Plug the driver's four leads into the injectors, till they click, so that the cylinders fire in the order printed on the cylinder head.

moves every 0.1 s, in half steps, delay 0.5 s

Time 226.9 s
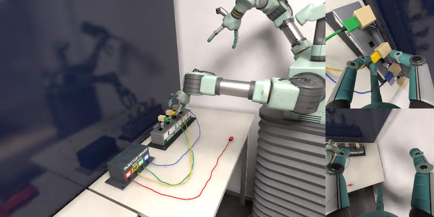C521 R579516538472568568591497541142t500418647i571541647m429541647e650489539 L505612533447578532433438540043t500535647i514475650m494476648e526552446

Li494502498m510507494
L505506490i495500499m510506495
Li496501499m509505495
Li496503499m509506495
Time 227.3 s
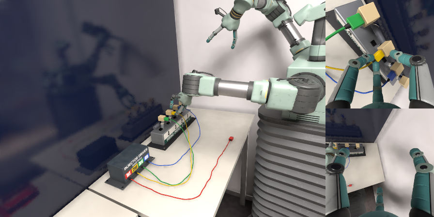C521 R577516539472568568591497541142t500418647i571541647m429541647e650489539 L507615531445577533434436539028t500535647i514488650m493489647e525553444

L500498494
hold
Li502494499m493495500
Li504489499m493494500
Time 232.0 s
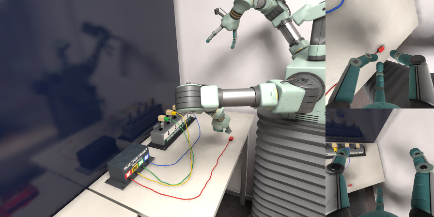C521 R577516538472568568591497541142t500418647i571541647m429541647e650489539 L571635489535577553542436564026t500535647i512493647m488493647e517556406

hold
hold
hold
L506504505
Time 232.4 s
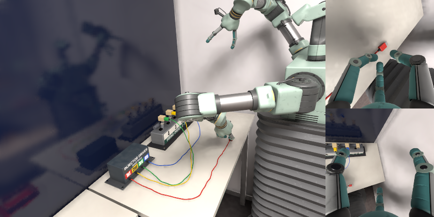C521 R577516538472568568591497541142t500418647i571541647m429541647e650489539 L574643490537577552545436563026t500535647i512493647m488493647e517563409

L509510508
L515522516
L520532523
L523540528
L526542530
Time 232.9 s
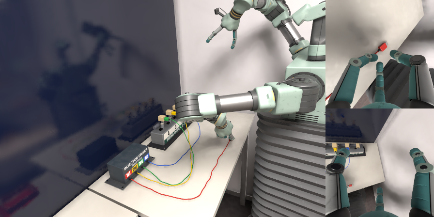C521 R577516538472568568591497541142t500418647i571541647m429541647e650489539 L574643490537577552544436563026t500535647i512493647m488493647e517564409

L522536524
L516528518
L513516515
L512506511
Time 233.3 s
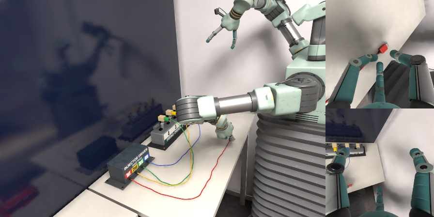C521 R577516538472568568591497541142t500418647i571541647m429541647e650489539 L576647493537577552545436563026t500535647i512493647m488493647e517569413

L509500508e503502516
Lm501500500e501498510
hold
hold
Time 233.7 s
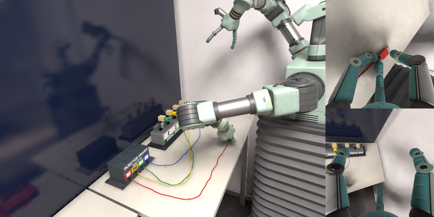C521 R577516539472568568591497541142t500418647i571541647m429541647e650489539 L579653497537577552544436563026t500535647i512493647m488493647e518576417

Li500499500m500499500
hold
Li496501500m504501500
hold
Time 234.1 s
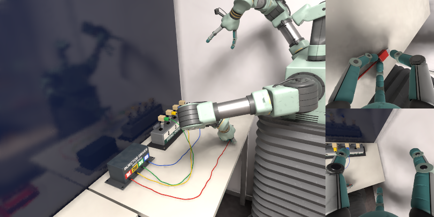C521 R577516538472568568591497541142t500418647i571541647m429541647e650489539 L579653498537577552544436563025t500535647i512494646m488494647e519576418

hold
Li496502500m504502500
hold
hold
Li494501499m506502499
Li492501497m508501497
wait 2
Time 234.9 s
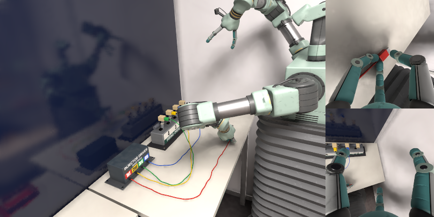C521 R577516538472568568591497541142t500418647i571541647m429541647e650489539 L579653498537577552544436563022t500535647i510495648m490495648e519576418

L504488501
L503472503i497499498m502499498
L499442511502498499500m502498499e497452511
L494416521502494499500i497498498m503497498
L487396540500486500500i494499497m506498497
L480386558500476500500i492501497m507500497
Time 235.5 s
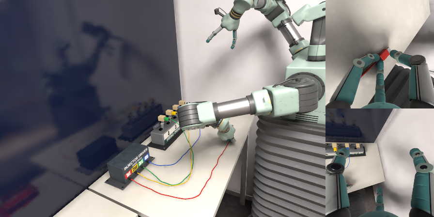C521 R577516538472568568591497541142t500418647i571541647m429541647e650489539 L579653498537577552544436563021t500535647i509496648m491496648e519576418

L473390575500464500500i491503496m509503496e505438536
L469402583500456500500
L467418583500450500500
L467432582500448500500
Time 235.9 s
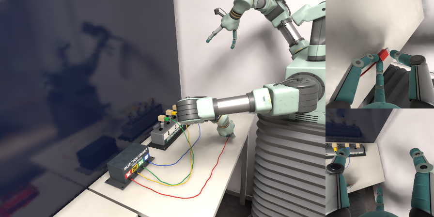C521 R577516538472568568591497541142t500418647i571541647m429541647e650489539 L578642501536576554542436564023t500535647i509494648m490493648e518568419

L470444578500448500500
L469452577500448500500
L470460572500448500500e523484568
L469466570503446501500e526480569
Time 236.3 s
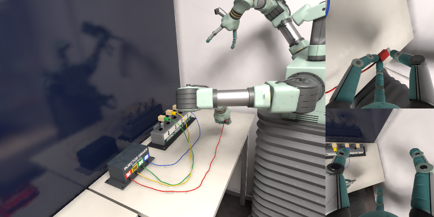C521 R577516539472568568591497541142t500418647i571541647m429541647e650489539 L572625515521577560526436573022t500535647i509495647m491494647e519559425

L470470566503446501500e528480569
L472474565503448501500e533484573
L471478561501448502500e535488573
L471482561501448502500e540488575
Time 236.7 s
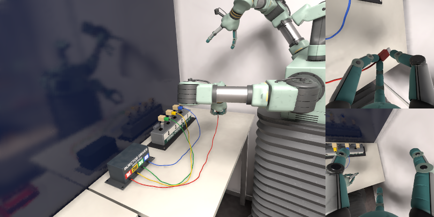C521 R577516539472568568591497541142t500418647i571541647m429541647e650489539 L566618527504577564504436577022t500535647i509495647m491494647e521557435

L470484559500448500500
L470486558500448500500
L469490556500448500500
L467492554501448502500
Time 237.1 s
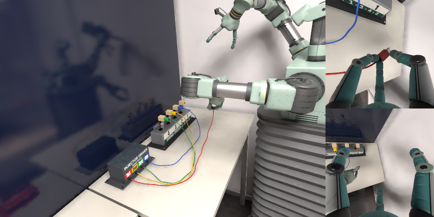C521 R578516539472568568591497541142t500418647i571541647m429541647e650489538 L561615537487577563485436575022t500535647i509495647m491494647e526554446

L466496552501448502500
L464498553501448502500
L462502552500448500500e564498570
L455506552500448500500e567498567
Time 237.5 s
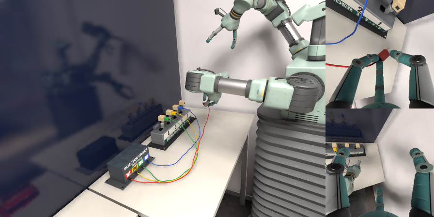C521 R578516539472568568591497541142t500418647i571541647m429541647e650489539 L556613546470577556464436568022t500535647i509495647m491494647e533552457

L447508552500454500500
L440510550503462501500
L445508540501476502500
L456506528
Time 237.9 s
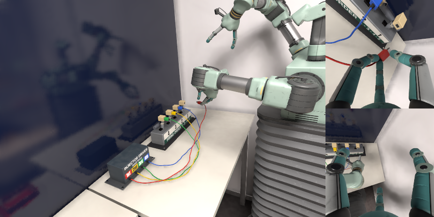C521 R578516539472568568591497541142t500418647i571541647m429541647e650489539 L549613556454577544444436553022t500535647i509495647m491495647e542551468

L473500515
hold
L496496499502500499500
hold
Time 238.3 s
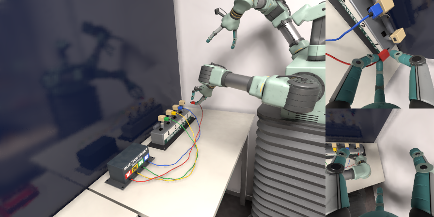C521 R578516539472568568591497541142t500418647i571541647m429541647e650489539 L540615563446577534435436542022t500535647i509495647m491495647e551553477

hold
hold
hold
hold
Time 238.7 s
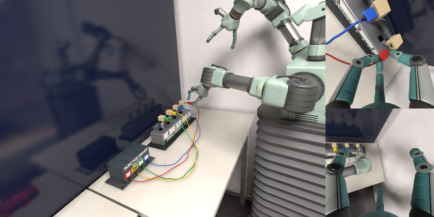C521 R578516539472568568591497541142t500418647i571541647m429541647e650489539 L537616565445577533435436541022t500535647i509495647m491494647e552554478

L500496494
hold
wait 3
L499498498499498498500
L496498499501498496500
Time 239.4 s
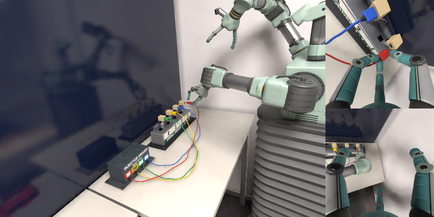C521 R578516539472568568591497541142t500418647i571541647m429541647e650489539 L537616565445577533435436540022t500535647i509495647m491494647e552555478

L494500500501496489500
L492500500500496487500
L490498501500494487500
L492498500501496489500
hold
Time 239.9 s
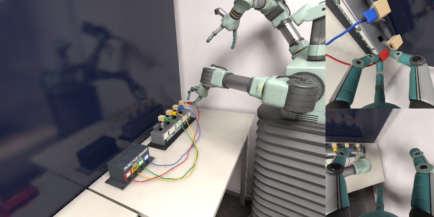C521 R578516539472568568591497541142t500418647i571541647m429541647e650489539 L536616565446577533434437540022t500535647i509495647m491494647e552555478

L497498499
hold
hold
hold
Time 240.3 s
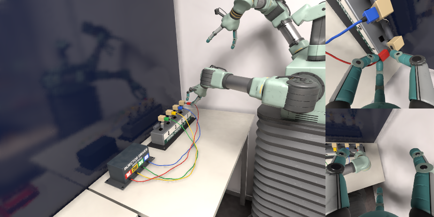C521 R578516539472568568591497541142t500418647i571541647m429541647e650489539 L535616565450581532429441538022t500535647i509495647m491494647e552556478

L497496499
L494496500
L490496503
L490496503
L490496503
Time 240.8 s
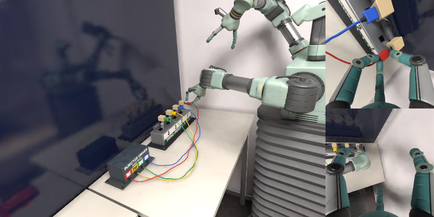C521 R578516539472568568591497541142t500418647i571541647m429541647e650489539 L535616566451581532428442538022t500535647i509495647m491494647e552556478

L492496500
L492494500i496502498m504503498
Li494504497m506505497
hold
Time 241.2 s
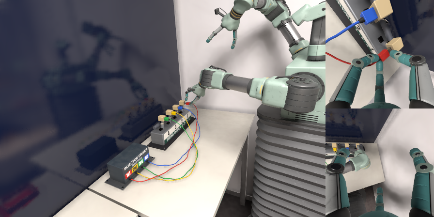C521 R578516539472568568591497541142t500418647i571541647m429541647e650489539 L533616566451581532428442538022t500535647i509495647m491494647e552557478

Lm506506497
Lm507506496
Lm508505496
hold
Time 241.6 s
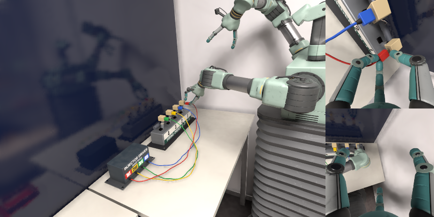C521 R578516539472568568591497541142t500418647i571541647m429541647e650489539 L533616567451581532428442538022t500535647i509494648m490494648e552557479

L495496497m505500498
L488494502500500500500i494503497m507501497
L481490506m509501496
L474488512499500498500m511503494
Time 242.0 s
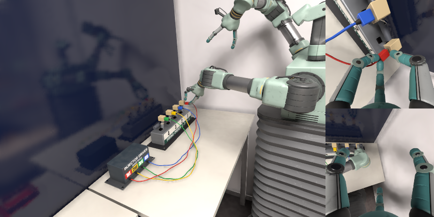C521 R578516539472568568591497541142t500418647i571541647m429541647e650489539 L532616567451581532428442538021t500535647i510496647m491496648e553557479

L469486514m512506493
L463486516m512510491
L459486517
L457484517
L453484517m500512498
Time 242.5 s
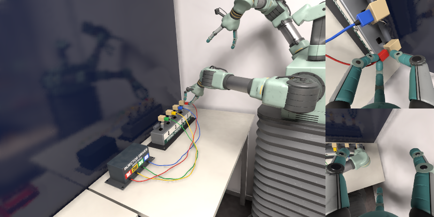C521 R578516539472568568591497541142t500418647i571541647m429541647e650489539 L532615568452582531427443538023t500535647i511494648m492492648e554557480

L450484515i492511496m502518497
L452486515m504520496
hold
L461494510m503519497
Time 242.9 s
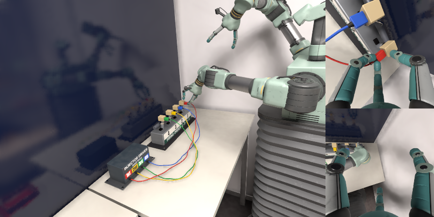C521 R578516539472568568591497541142t500418647i571541647m429541647e650489539 L529614570454583530426445539031t500535647i514486650m493487648e557558482

L470498503
L478504496
L491508490
L500512485
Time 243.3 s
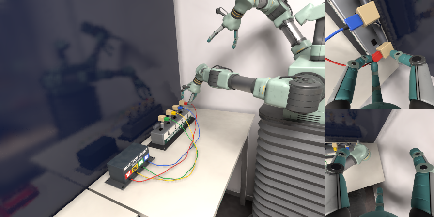C521 R579516538472568568591497541142t500418647i571541647m429541647e650489539 L528612571455584530425446540042t500535647i514476651m494477648e561559484

L509516482
L513514481
L513512481m504512497
L510508484m505509497
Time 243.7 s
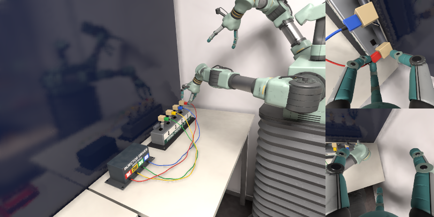C521 R578516539472568568591497541142t500418647i571541647m429541647e649489539 L528613571455584530426446539039t500535647i514478650m494479648e559558483

L507504487m506507497
Li495503498m507506496
Li496503498m508507496
hold
